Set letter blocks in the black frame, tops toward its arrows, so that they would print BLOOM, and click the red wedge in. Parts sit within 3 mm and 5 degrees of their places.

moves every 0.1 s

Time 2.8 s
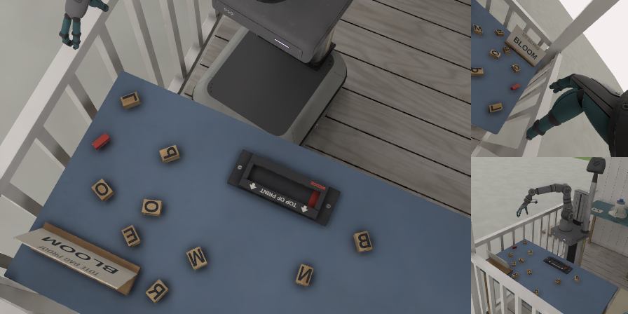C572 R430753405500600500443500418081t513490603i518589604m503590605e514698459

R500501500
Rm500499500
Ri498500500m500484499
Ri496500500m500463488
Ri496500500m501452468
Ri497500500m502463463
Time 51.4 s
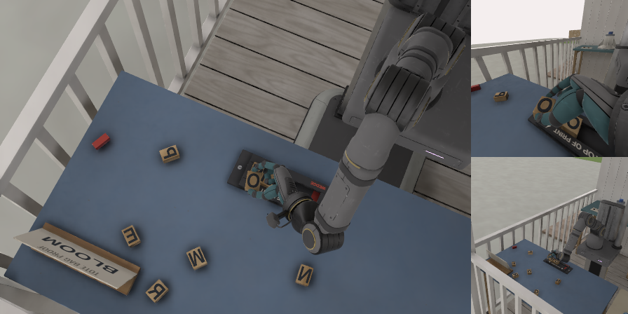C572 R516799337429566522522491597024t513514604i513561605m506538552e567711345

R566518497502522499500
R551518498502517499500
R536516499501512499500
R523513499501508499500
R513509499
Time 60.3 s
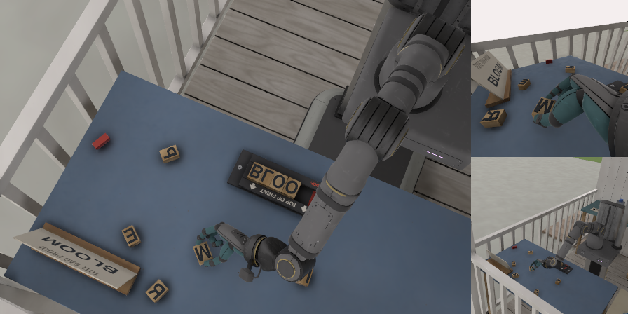C572 R486807303427563473465499594024t513511605i512559605m506537556e562727339

R554480528502523500500
R564483533503526500500
R569487537504529500500m500501498
R571492538504530500500
R572498539504531500500
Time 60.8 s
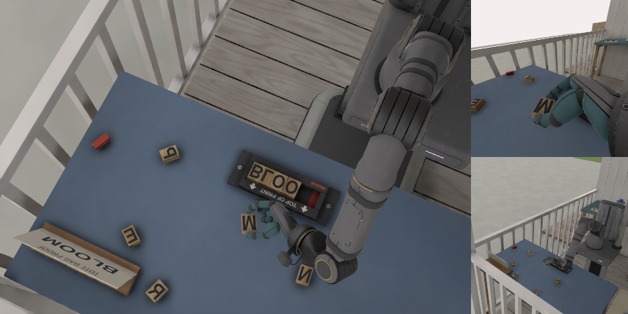C572 R513800317422563504501496600025t513511605i513559605m506538553e569718339

R572504538504531499500
R567509536504529499500
R559512532504526499500
R545514525503521499500
R532514518502515499500
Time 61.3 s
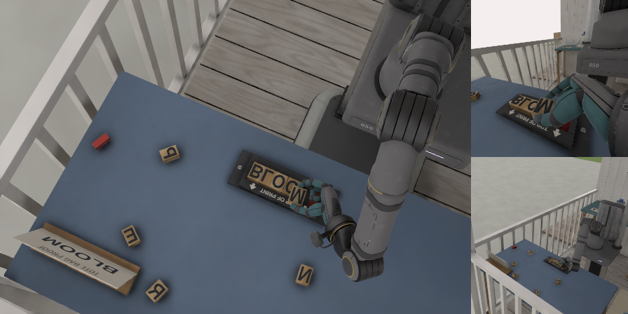C572 R538804331430563534537491593025t513511605i513559605m506538553e572717338

R520512511501510499500
R511508507
R505505503
R502503502
hold
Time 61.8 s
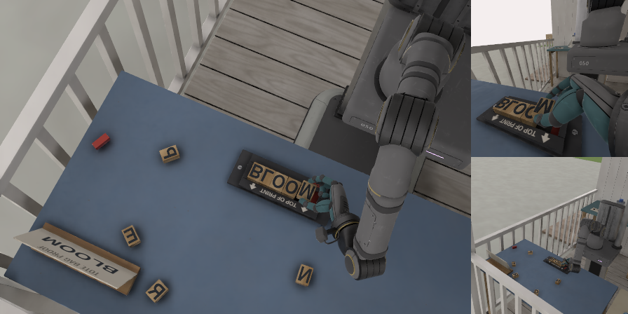C572 R542806334432563539542490590025t513511605i513559605m506538553e572719337

hold
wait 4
R500509500502501498500
R500517500504501497500
R500519500505501496500
R500515500
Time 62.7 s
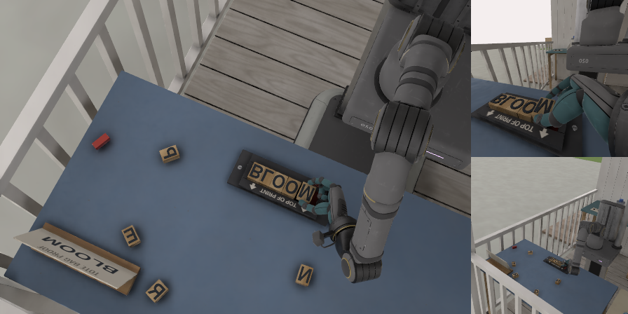C572 R542811334435563542543485589025t513511605i513559605m506538553e571723335

R499509498
R498505497499500501500
R499504498494500503500
R500504501489500505500
R502505504487500505500
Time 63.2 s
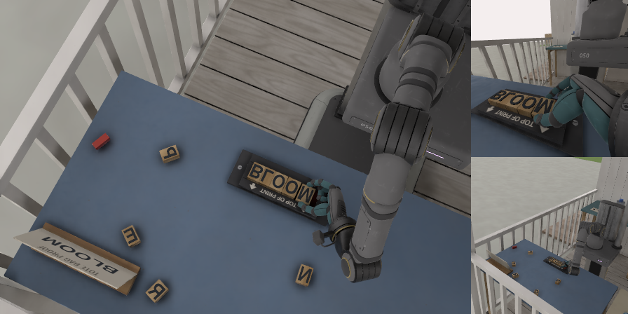C572 R542813334433564538543493590025t513511605i513559605m506538553e571724335

R501505505489500505500
R500504504
R497503503
hold
hold
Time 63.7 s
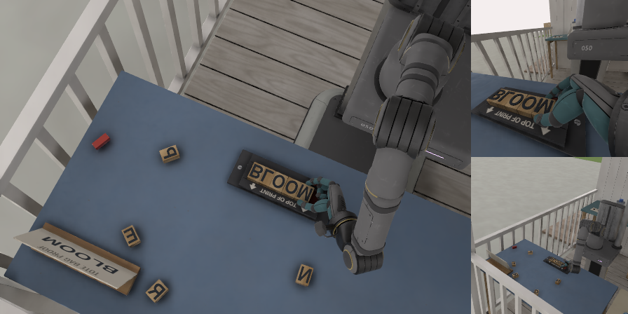C572 R542814335431564533543501590025t513511605i513559605m506538553e571721337

hold
hold
Rt500506499i500494499
Rt501500500i500499500
Rt500499500i500501500
Rt500499500i500502500
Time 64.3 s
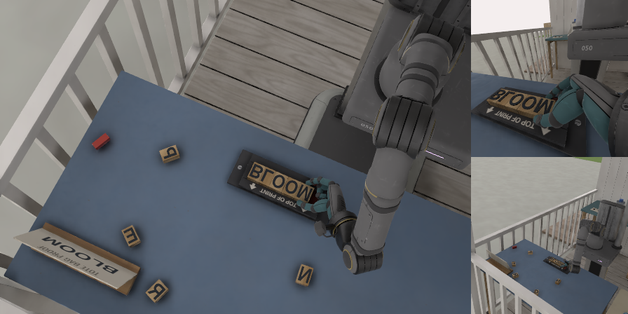C572 R542814335431564533543501590027t513510605i513560605m506538553e571721337

Rt500498500i501502500
Rt500498500i500502500
hold
Rt500501500i500504500m500499503
R500500500t500497500i500508500m500500505
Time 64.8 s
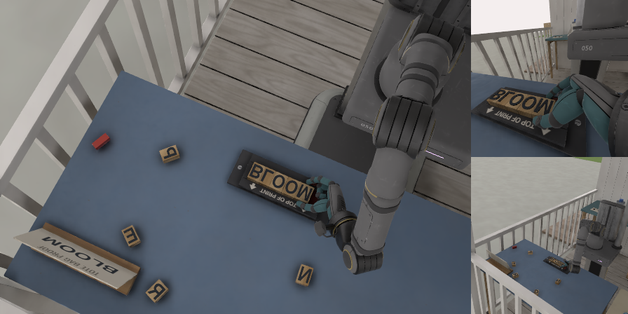C572 R542814335431564533543501590030t513508605i513563605m506538553e571721337

R500497500i500510500m500500505
R500493500m500500505
R500487500t500499500m499499504
R495484498499497499500m499499504
R486483493499492496500
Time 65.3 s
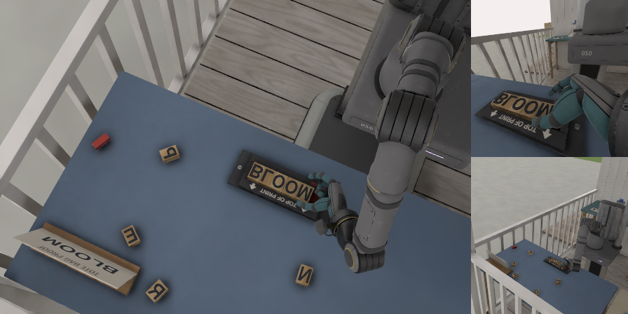C572 R541809334431565532542501591037t513505605i513573605m505537561e571718338

R473483485498483493500
R460482477497475489500
R451481472497468487500
R445481469498463484500
R443481469500460483500
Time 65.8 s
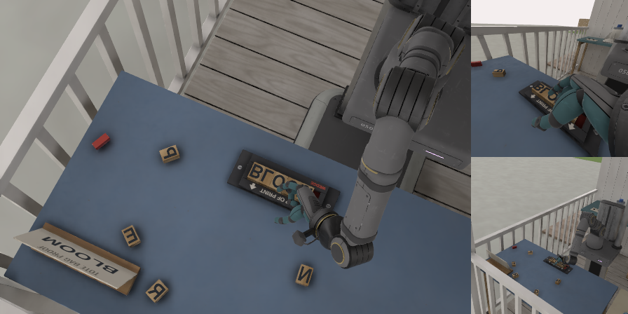C572 R523802324437577503504500600037t513505605i513573605m505537562e570710345

R443483469501458483500
R445484472503458484500
R447486475505458485500
R449487480507458486500
R452489484508458486500
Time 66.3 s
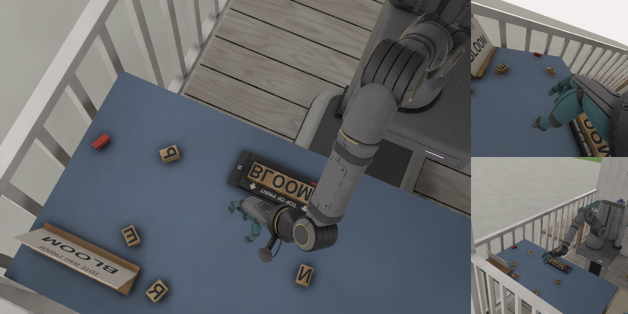C572 R502796312463590478448500585037t513505605i513573605m505537562e565705354

R454491488509457487500
R457492492511457489500
R460494496512457491500
R464495500512457493500
R467496504512457495500
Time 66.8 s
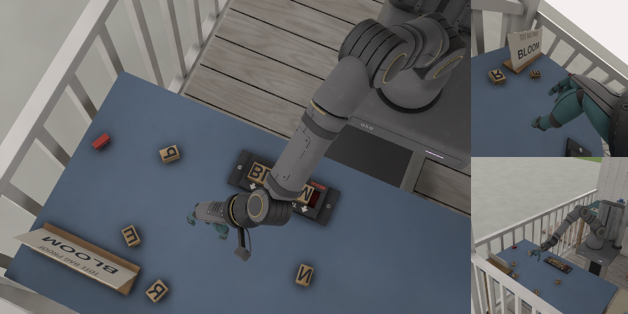C572 R486793310492598480408500540037t513505605i513573605m505537562e557705362

R470497507512457497500
R473499509513457498500
R475501512513457500500
R479503514512457501500
R482505516512457503500
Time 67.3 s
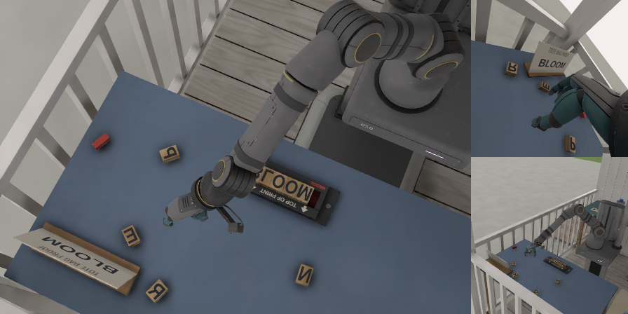C572 R476792315501600496402500479037t513505605i513573605m505537562e550708373

R485506515511459504500
R488508514509463505500
R491508512507469504500
R495509509505477504500
R497507506503485502500
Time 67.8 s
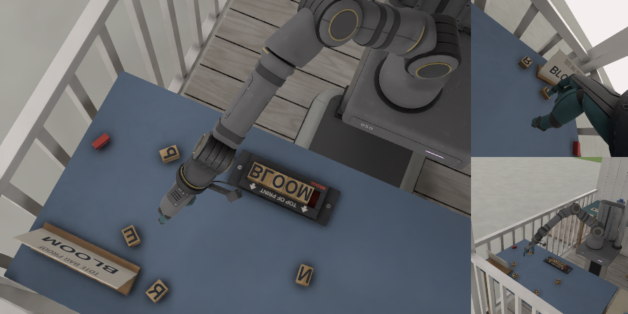C572 R471795321494600507422500438037t513505605i513573605m505537562e543713385

R499505502502492501500
hold
R500502500
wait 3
B500499500
B498494500
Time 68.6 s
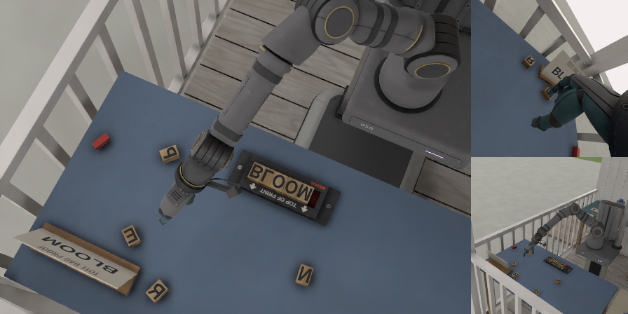C572 R471796321494599508425501434037t513505605i513573605m505537562e542715387

B494483500
B489469500
B485457500
B482447500
B480440500
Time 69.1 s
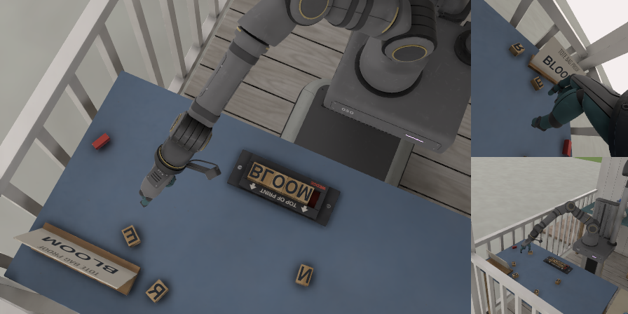C572 R459796332494599508425501434037t513505605i513573605m505537562e530715398

B478436499
B477434499
B478435500
B480439500
B482446500
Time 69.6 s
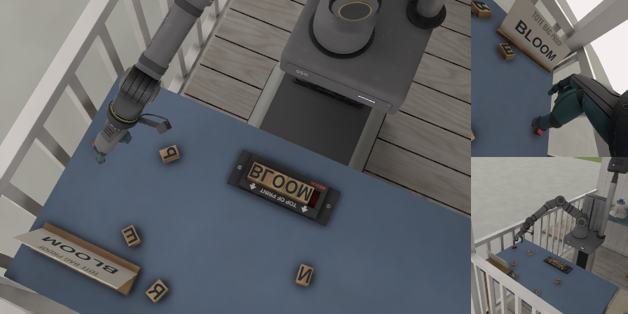C572 R435796356494599508425501434037t513505605i513573605m505537562e505715422

B485455500
B488466500
B493479500
hold
hold
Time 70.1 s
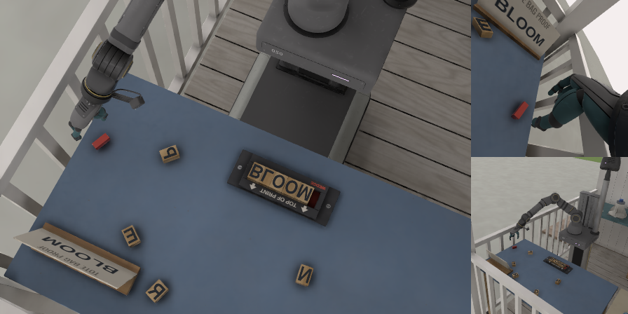C572 R423796368494599508425500434037t513505605i513573605m505537562e494715433

hold
hold
hold
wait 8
R500502498
hold
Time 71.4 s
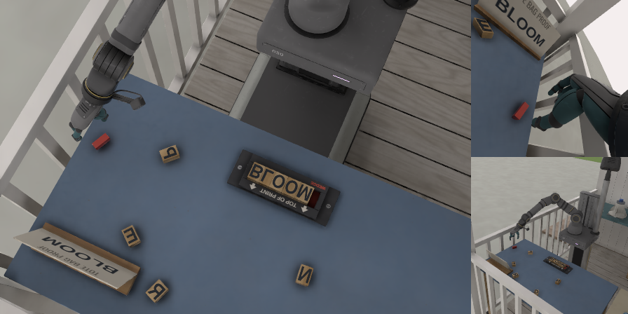C572 R424796367494599508425500434037t513505605i513573605m505537562e494715432

hold
hold
R500510500
R500519500
R501529499
